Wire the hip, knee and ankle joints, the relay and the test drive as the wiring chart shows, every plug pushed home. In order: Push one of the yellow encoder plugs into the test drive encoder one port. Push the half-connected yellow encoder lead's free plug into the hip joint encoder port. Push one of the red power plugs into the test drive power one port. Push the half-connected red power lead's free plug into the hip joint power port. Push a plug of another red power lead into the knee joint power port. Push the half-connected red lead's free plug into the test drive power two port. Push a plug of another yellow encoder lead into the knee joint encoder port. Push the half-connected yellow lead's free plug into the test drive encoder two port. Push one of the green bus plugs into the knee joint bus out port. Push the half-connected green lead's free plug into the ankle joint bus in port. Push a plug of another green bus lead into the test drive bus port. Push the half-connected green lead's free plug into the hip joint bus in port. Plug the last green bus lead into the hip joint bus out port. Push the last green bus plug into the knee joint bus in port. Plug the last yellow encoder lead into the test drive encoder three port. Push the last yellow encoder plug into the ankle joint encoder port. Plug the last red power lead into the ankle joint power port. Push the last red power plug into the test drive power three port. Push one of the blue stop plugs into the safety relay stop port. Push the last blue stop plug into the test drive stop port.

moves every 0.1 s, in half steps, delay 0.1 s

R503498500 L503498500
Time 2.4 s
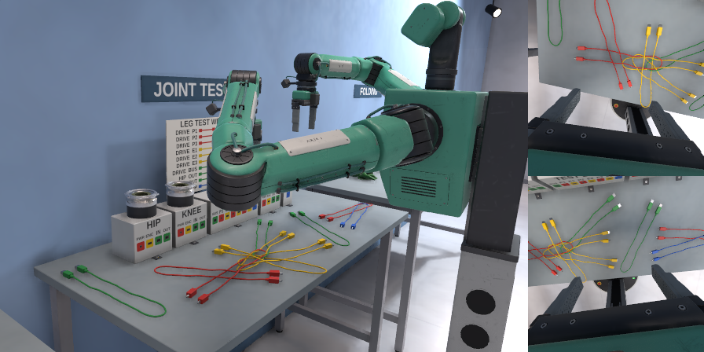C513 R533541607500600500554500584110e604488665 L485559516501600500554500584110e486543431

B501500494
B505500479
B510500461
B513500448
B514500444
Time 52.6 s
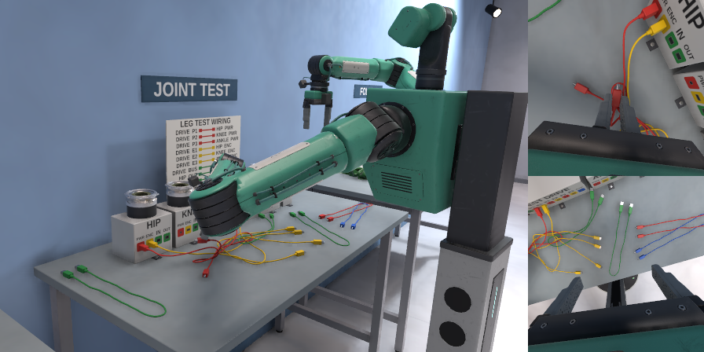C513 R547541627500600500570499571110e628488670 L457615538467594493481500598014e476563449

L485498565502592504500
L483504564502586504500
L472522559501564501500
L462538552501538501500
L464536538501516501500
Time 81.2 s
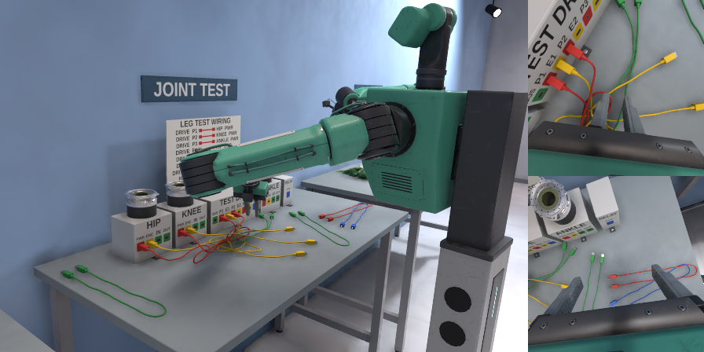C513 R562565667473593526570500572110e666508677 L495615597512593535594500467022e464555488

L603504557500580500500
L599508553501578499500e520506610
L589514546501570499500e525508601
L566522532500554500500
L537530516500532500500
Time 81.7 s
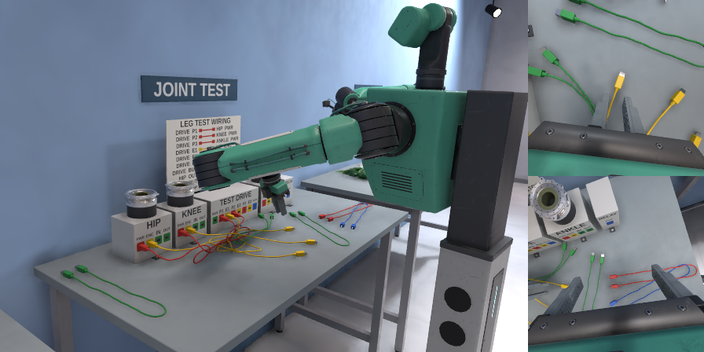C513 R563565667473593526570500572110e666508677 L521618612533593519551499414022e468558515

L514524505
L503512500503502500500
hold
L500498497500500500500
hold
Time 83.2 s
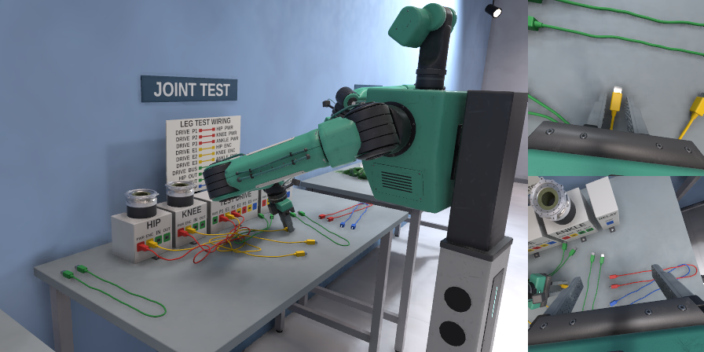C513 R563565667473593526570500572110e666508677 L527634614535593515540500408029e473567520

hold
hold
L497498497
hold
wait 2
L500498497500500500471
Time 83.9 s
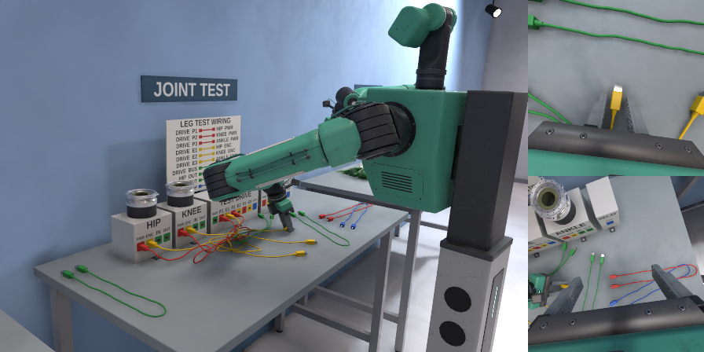C513 R563565667473593526570500572110e666508677 L526634613535593515540500408029e473567519

hold
hold
hold
L501488499
L501470499
L497442500501492501500
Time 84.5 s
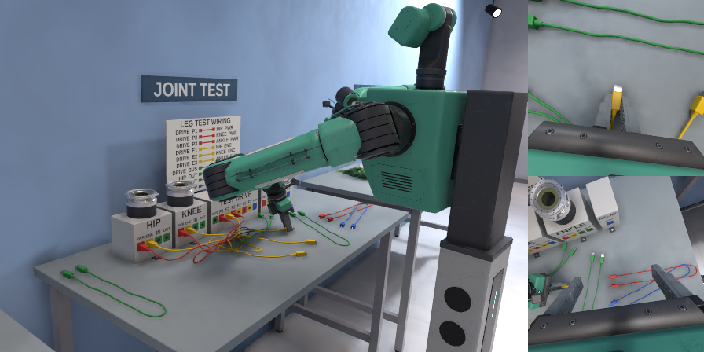C513 R563565667473593526570500572110e666508677 L526634613535593515540500408014e473567519

L492414500500478500500e480458492
L480416500500454500500
L466446501500426500500
L458478501500408500500
L452494501500402500500
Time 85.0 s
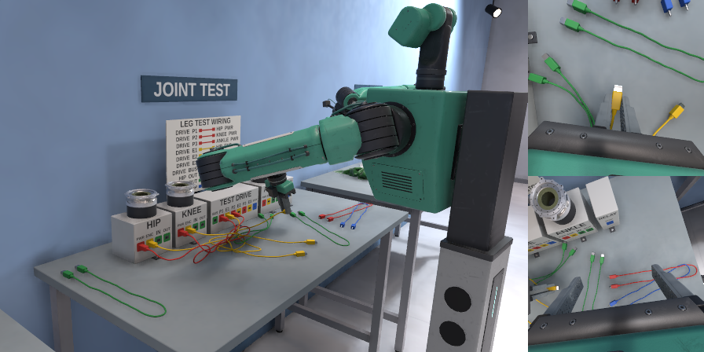C513 R563565667473593526570500572110e666508677 L522617614527593525567500426014e468559515

L452498501500400500500
L452498501500400500500
L453500497499400501500
L452498495499400501500e510518515
L453498494500400500500e512518520
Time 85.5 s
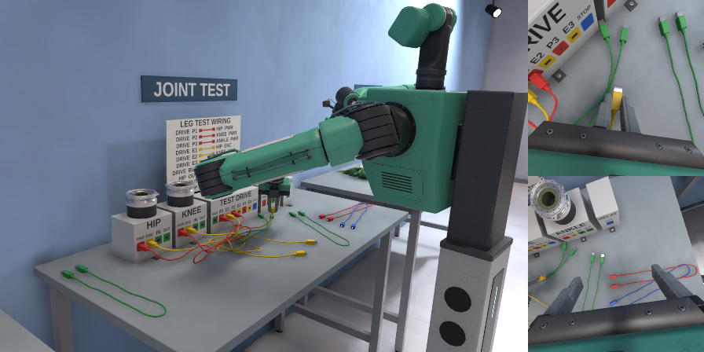C513 R563565667473593526570500572110e666508677 L509616615498593536600500507014e469563511

L450500494500400500500e516520527
L449514501500414500500e519524529
L442536514500436500500e519524529
L445542522500462500500
L457530522
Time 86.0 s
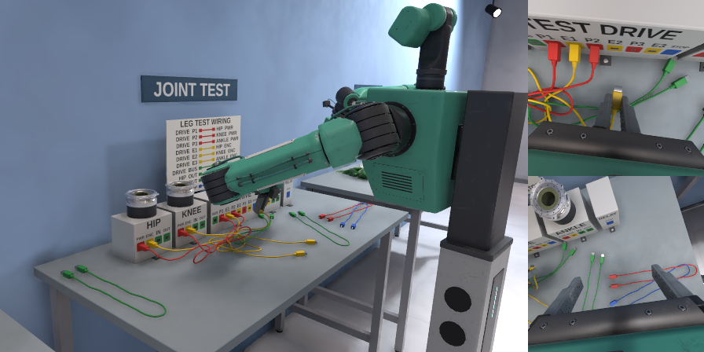C513 R563565667473593526570500572110e666508677 L494621616472594522562500578014e474570518

L473514516501496501500
L489504506501500501500
hold
L500498497
hold
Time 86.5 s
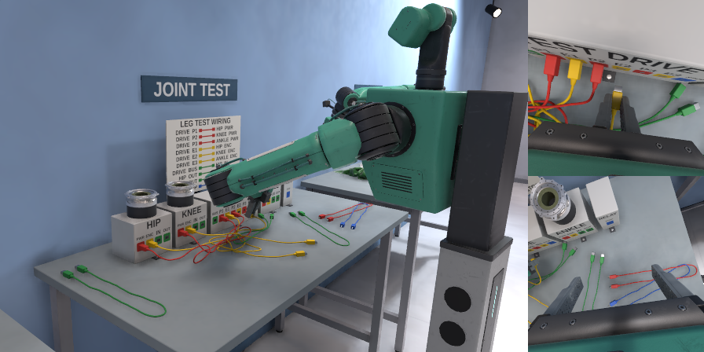C513 R563565667473593526570500572110e666508677 L489625619471593521559500581014e474570519

hold
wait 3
L492494503
L483492509501500501500
L480492512
L482496510
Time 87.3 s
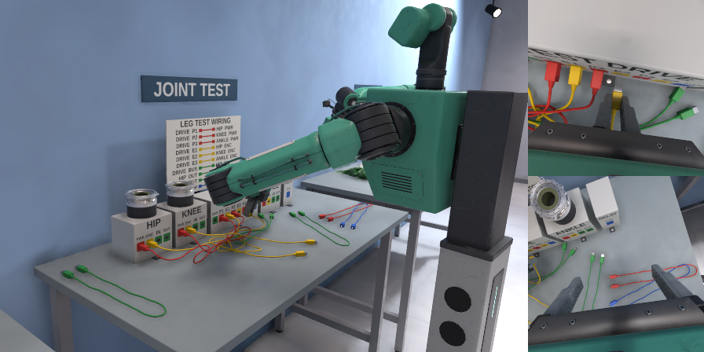C513 R563565667473593526570500572110e666508677 L486624621471593521559500581014e474569520

L483498509
L486498509
L489498506
L492498506
L490498504
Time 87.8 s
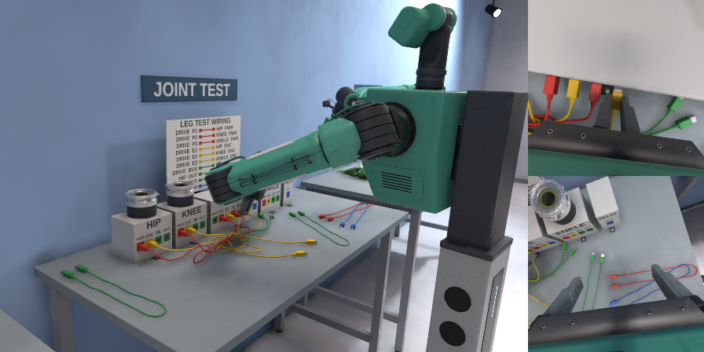C513 R563565667473593526570500572110e666508677 L483624624471593521559500581014e474569521

L487498507
L485498507
L485500507
L489500506
hold
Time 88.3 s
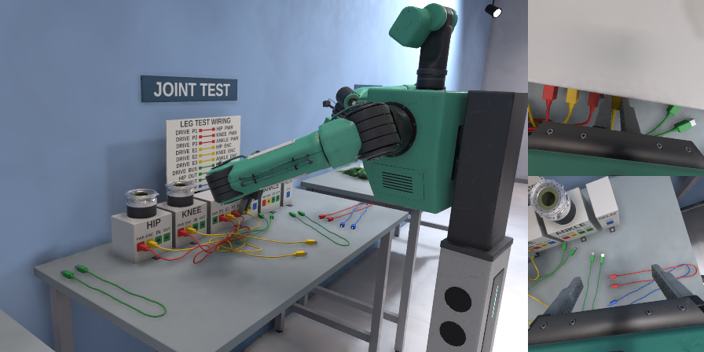C513 R563564667473593526570500572110e666508677 L482624625471594521559500580014e475569522

L492500503
L494500500
L496498499
L500498497
hold
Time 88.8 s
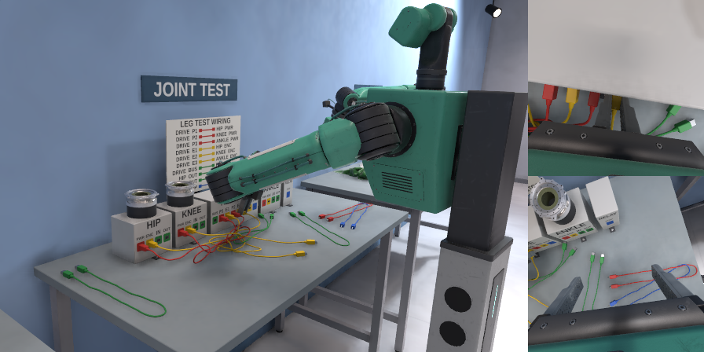C513 R563565667473593526570500572110e666508677 L482624625471593521559500581014e475569522

hold
L499498499501500499515
L499498499501500499508
hold
hold
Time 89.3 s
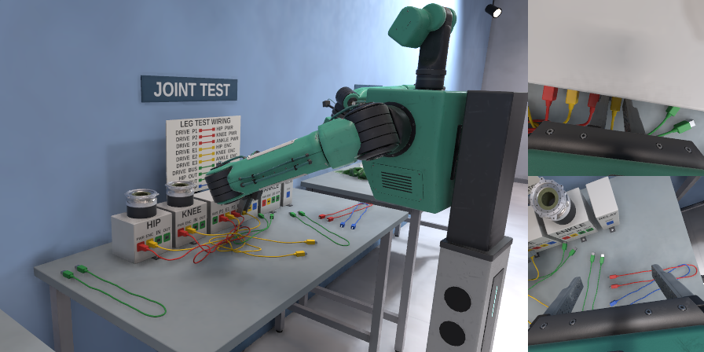C513 R563565667473593526570500572110e666508677 L481624625471593522559499581022e474569522

L501496496
L507480493e496488502
L514460491500502500500e492480500
L537446491499512501500e492478503
L558448497499526501500e495480511
L569470530499552504500
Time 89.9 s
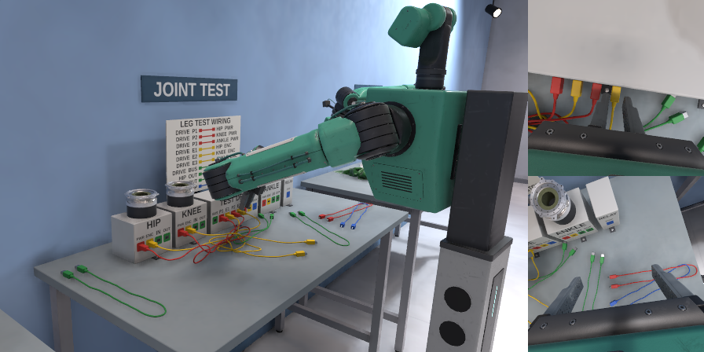C513 R563565667473593526570500572110e666508677 L487616623472593523564500577022e473565522

L569498563497574506500
L571512582496584507500
L570516583496586507500
L565520576499582507500e528492560
L555524564502570504500e527494550
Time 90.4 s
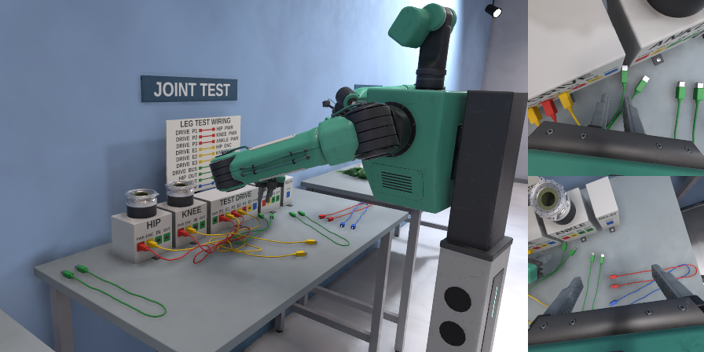C513 R563565667473593526570500572110e666508677 L505616641487593535598506519022e478562536

L536530540503546503500
L519534518501524501500
L507522504
L501506499
hold
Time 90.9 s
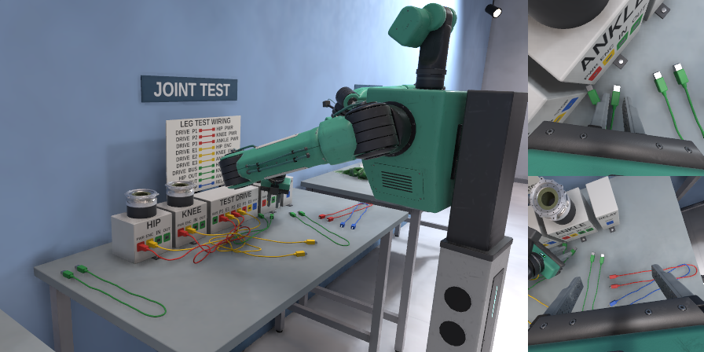C513 R563565667473593526570500572110e666508677 L512623649496592538599508490022e481564541

hold
L499510499501498501507
L497524497
L498536496500496500500
L498542496
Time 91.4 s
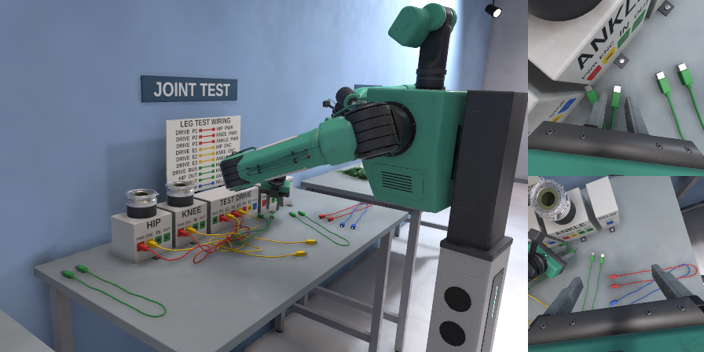C513 R563565667473593526570500572110e666508677 L511626649495592538599509491029e482565541

L498538496
L500528497
L500514497
hold
hold
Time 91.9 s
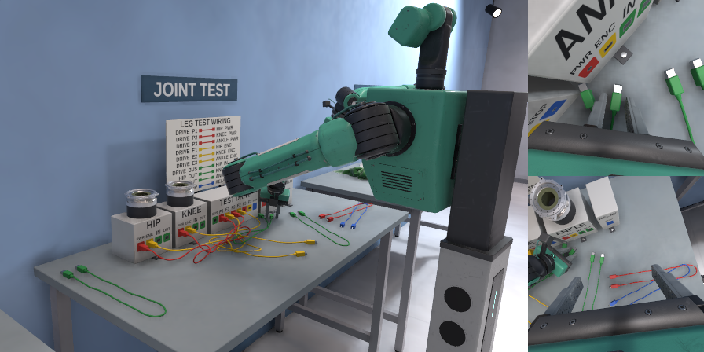C513 R563565667473593526570500572110e666508677 L511634649495592538599509492029e484569540

L500498497500500500471
hold
hold
hold
L500496497
L500480497
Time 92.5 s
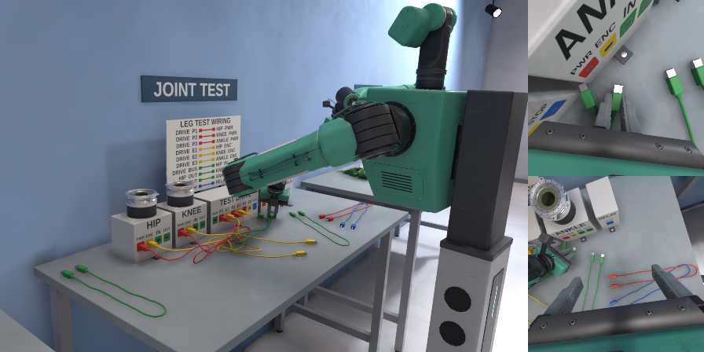C513 R563565667473593526570500572110e666508677 L511634649495592538599509492014e484569540

L498460496501498501500
L495432487500496500500e480468495
L487418473501490499500e471462484
L468428444500478497500e461470457
L448454412500466497500e456486427
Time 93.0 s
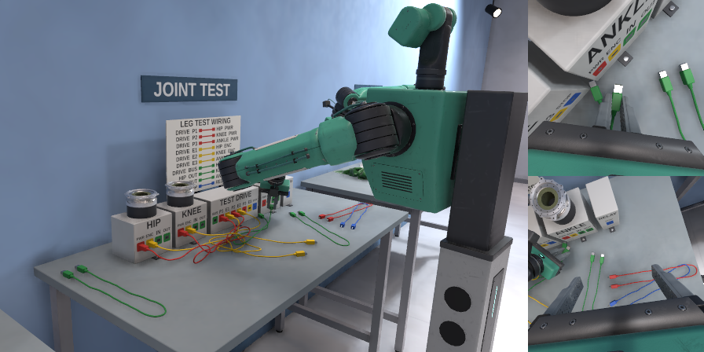C513 R563565667473593526570500572110e666508677 L509620646493592538600509498014e478562535

L438478394500460497500e457498409
L437494387500458494500e462502403
L437500387500456494500
L435500388500456497500
L437500387500456497500
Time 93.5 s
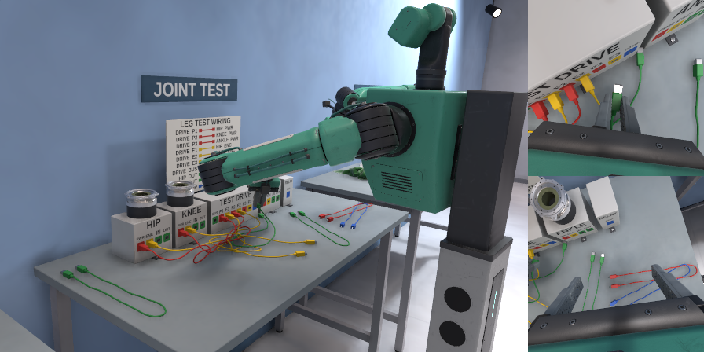C513 R563565667473593526570500572110e666508677 L493616618483592534594505534014e468562509

L437500387501458496500e483494396
L437502387501458496500e488488397
L434500387503456497500e493486397
L435502391501456499500e499488400
L434508398501460499500e504486409
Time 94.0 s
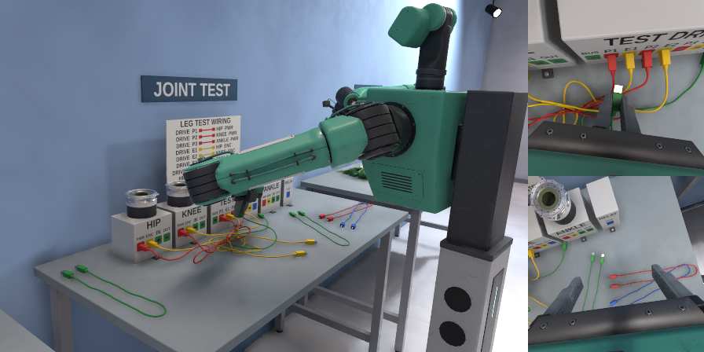C513 R562565667473593526570500572110e666508677 L476616589474593527574501568014e466560481

L436526436501470499500
L437542479501482499500
L452538507
L468520516500498500500
L485506510
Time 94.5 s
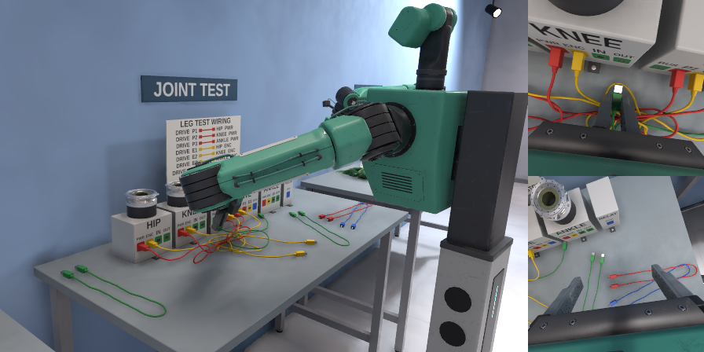C513 R562565667473593526570500572110e666508677 L461624579471593522560499580014e467560475

L496500504
hold
hold
L501498499
hold
hold
